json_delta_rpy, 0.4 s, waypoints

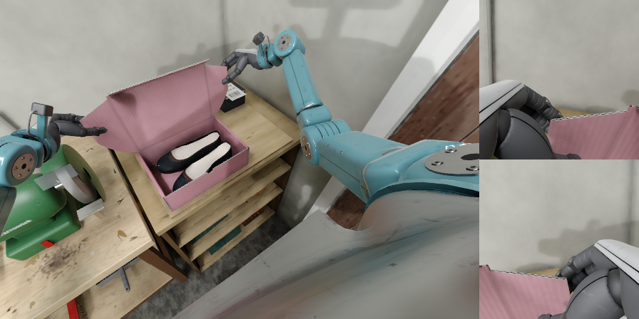R 636 -346 242, 23 75 -62, 96 -29 0, 31, tips 15 24 125, 21 69 125, 4 70 125. L 614 47 241, 31 -72 -62, -92 -40 0, 30, tips 15 -25 124, 21 -69 126, 4 -69 125. Base. Head -34 52. Camera 99 -43 582, 51 -35 -78, -56 -83 0

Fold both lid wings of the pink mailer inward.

{"right": {"position": {"x": 0.0, "y": -0.1, "z": 0.1}, "grip": 0.22, "thumb": {"thumb_x": 1.0, "thumb_y": 5.0, "thumb_z": 0.0}, "index": {"index_x": 0.0, "index_y": -4.0, "index_z": 0.0}, "middle": {"middle_x": 0.0, "middle_y": -5.0, "middle_z": 0.0}}, "left": {"position": {"x": 0.5, "y": 0.7, "z": -1.0}, "grip": 0.21, "thumb": {"thumb_x": 0.0, "thumb_y": -5.0, "thumb_z": 0.0}, "index": {"index_x": 0.0, "index_y": 6.0, "index_z": 0.0}, "middle": {"middle_x": 0.0, "middle_y": 4.0, "middle_z": 0.0}}, "base": {"forward": 0.2, "left": 0.3, "turn_left": 0.0}}
